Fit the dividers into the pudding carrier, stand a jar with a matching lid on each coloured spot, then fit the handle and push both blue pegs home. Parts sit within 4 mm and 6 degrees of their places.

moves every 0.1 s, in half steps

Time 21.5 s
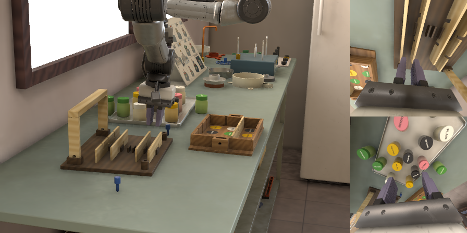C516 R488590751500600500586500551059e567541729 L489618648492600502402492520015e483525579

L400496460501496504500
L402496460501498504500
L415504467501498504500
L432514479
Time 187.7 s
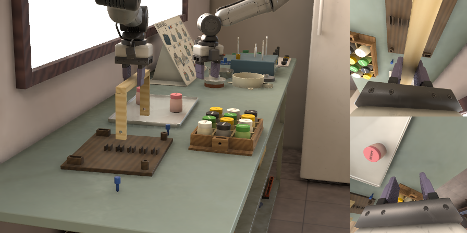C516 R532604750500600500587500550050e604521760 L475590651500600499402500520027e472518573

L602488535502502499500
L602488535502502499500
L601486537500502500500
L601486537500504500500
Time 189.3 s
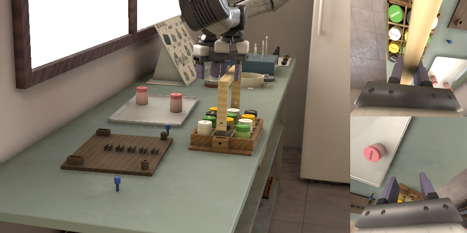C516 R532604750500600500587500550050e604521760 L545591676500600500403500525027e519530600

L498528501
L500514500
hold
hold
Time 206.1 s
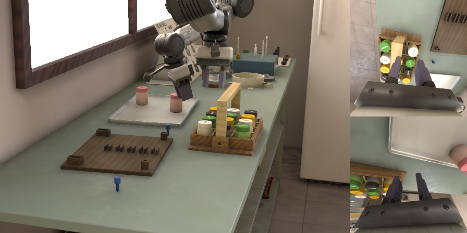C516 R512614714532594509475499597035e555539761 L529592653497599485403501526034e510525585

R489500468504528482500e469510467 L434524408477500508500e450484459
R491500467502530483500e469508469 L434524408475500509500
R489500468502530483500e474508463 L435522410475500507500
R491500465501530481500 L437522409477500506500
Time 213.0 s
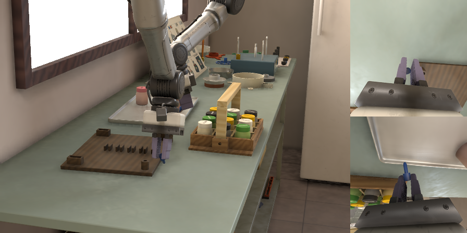C516 R515623718526597504484500599014e548537768 L496623591493596473403500525013e485509563

R526508528495470522500 L536510534525500493500
R526508526494470522500 L535508532525500493500
R529508523494470522500 L535508532525502493500
R530508521493470520500 L536508534525500493500
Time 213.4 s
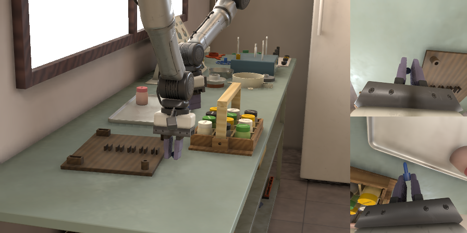C516 R521625724509600504462500593014e555533776 L503625598497600492403500526013e488509563

R532506518491470521500e526480535 L536508534525500491500
R533506516489470521500 L535508532525500491500
R535506514489470520500 L535508532525500493500
R539508508486470518500 L538506533527500493500
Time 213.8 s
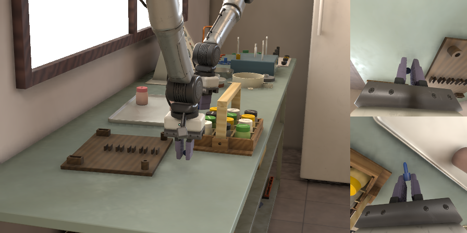C516 R528626727494600496442500582014e561529783 L511627605503599510403500526013e492510564

R541506506486470518500 L536506534525500493500
R541506506486470518500 L533506533525500493500
R543506505484470517500 L536508534525500493500
R544506503483470515500 L535506532525500493500
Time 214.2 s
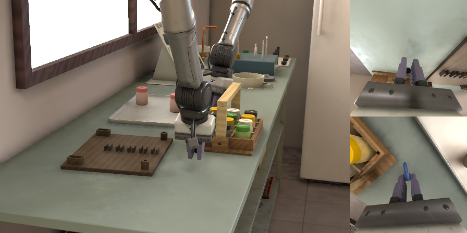C516 R537628728483597482425500567014e568524787 L519628613508595529403500526013e499511566

R546506500483470515500 L536506534525500493500
R548506500481470513500 L534506534525500493500
R548504500480470511500 L535506532525500493500
R546504502480470511500 L533506533523500494500
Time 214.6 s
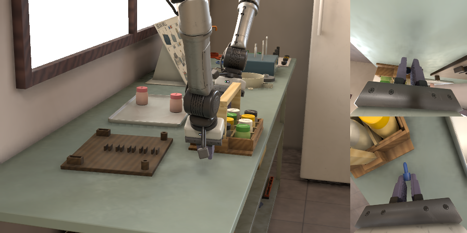C516 R547629728480591464412500548014e572521790 L526630620512588546403500526013e509513570

R548506500480470511500 L533506533521500494500
R547506498480470509500 L525508533515500496500
R544508495479472508500 L519512532510500497500
R527512485485480504500 L510512530506500498500
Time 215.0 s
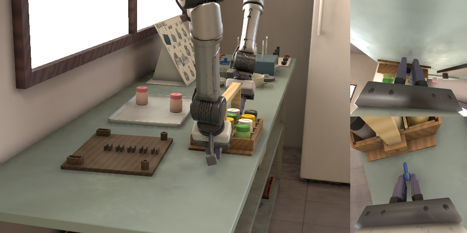C516 R557631727484584447404500528014e575520790 L531632627515582555403500526013e516516576

R509516473492488502500 L509508525
R496512470 L504504515
R495506474 L503502512
R499502488
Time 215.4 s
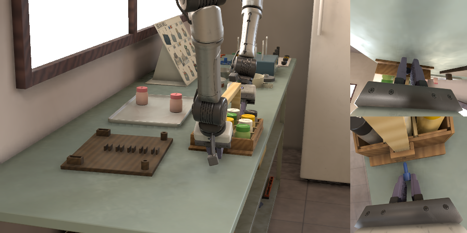C516 R557633722485582445403500525014e573523787 L533632631515582556403500526013e516518578

R498500494 L501500504
hold
hold
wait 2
R499502496498500501500 L501502502
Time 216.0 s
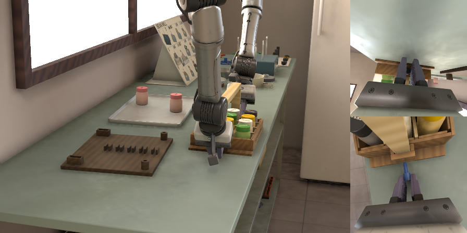C516 R557633721485582445403500525014e573524786 L533632631515582556403500526013e516518579

R498504494 L502502506
R499502490 L503500510
R499500490 L503500512
R497500488 L503500512
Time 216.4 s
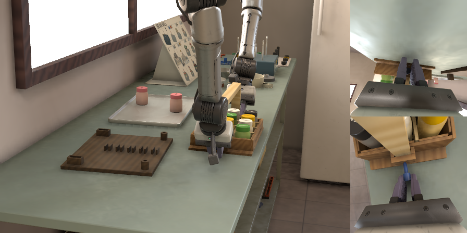C516 R556633720485582445403500525014e573524785 L533633632515582556403500526013e516519579

R497500488 L505500511
R497500488 L503500512
R496500486 L505500517
R501500502 L500500500
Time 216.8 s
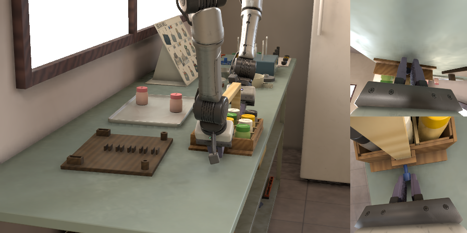C516 R556633718485582445403500525014e572525785 L533633633515582555403500526013e516519580

hold
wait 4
R500500500 L500500500
R498500494 L502500506
R497500488 L503500512
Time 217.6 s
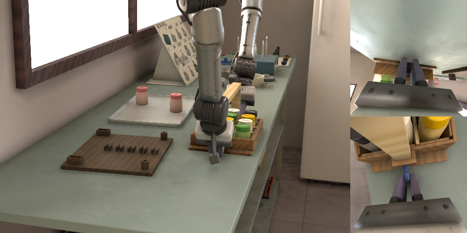C516 R556633718485582445403500525014e572525785 L533633634515582556403500526013e516519580

R495500481 L505500519
R493500475 L507500525
R493500475 L508500529
R493500475 L508500531
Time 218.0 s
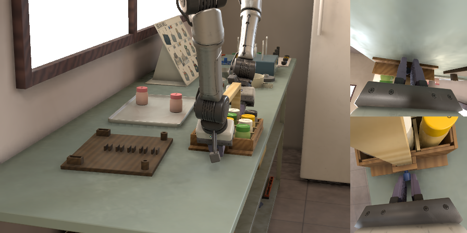C516 R555633716485582445403500525014e572526784 L534633635515582555403500526013e516519580

R493500475 L508500531
R494500477 L508500529
R493500475 L507500525
hold
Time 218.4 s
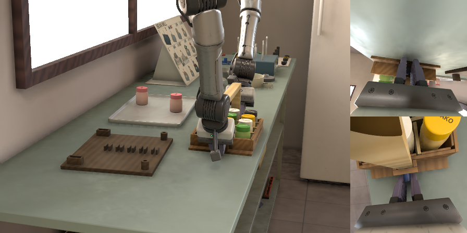C516 R555633714485583446403500526014e571526783 L535633637515583554403500526013e516520581

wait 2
R496500485 L503500518
R497500490 L501500510
R499500498 L499500502
R501500504498500501514 L497500497502500499514
R502500506 L497498495502500499500
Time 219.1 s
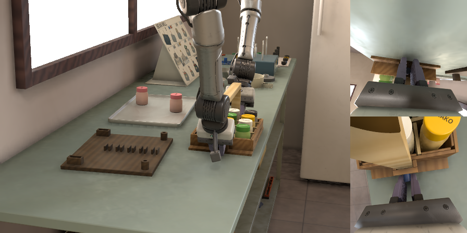C516 R555633714485582445403500526014e571526783 L535633638515582555403500526013e516520581

hold
L498500494
L498500494
hold
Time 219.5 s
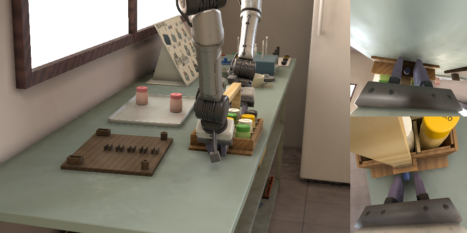C516 R555633715485582445403500526028e572526783 L534633637515582556403500526027e516520581

R501500502 L500500500
R502498508 L498498492
R504496515 L496496485
R507492525 L493492475
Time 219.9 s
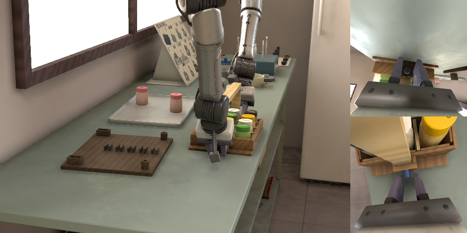C516 R556633716485582445403500526028e572525784 L534632635515582556403500526027e516519580

R509488533500500500540 L490488470500500500540
R510476537500500500540 L490476463500500500540
R510462537498500501540 L490464463500500500540
R511448541500500500540 L489448459500500500540
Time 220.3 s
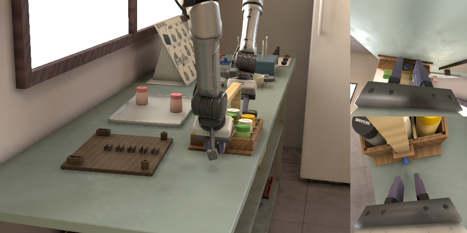C516 R557628724485582445403500526028e574520791 L532627628515582556403500526030e514514573

R513440542500500500540 L487440458500500500540
R511444541500500500533 L489442459
R509452533 L491452467
R506466523 L494468477
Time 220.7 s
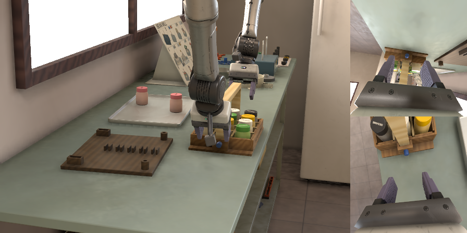C516 R560616732485582445403500526064e576509802 L530615619515582555403500526066e511503562

R504480514 L494482485
L498492494
R501498502
hold
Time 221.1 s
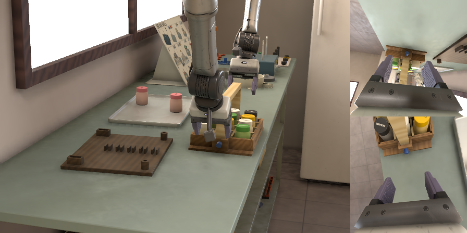C516 R560613734485582445403500526070e577507804 L529613617515582555403500526070e511500560

L500500500
hold
hold
hold
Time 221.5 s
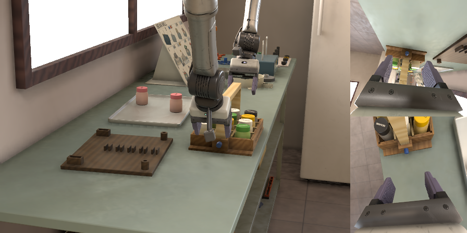C516 R560613734485582445403500526070e577507804 L529613617515582556403500526070e511500560

hold
hold
hold
hold
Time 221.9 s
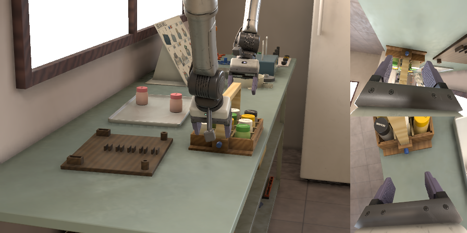C516 R560613734485582445403500526070e577507804 L529613617515582556403500526070e511500560

done
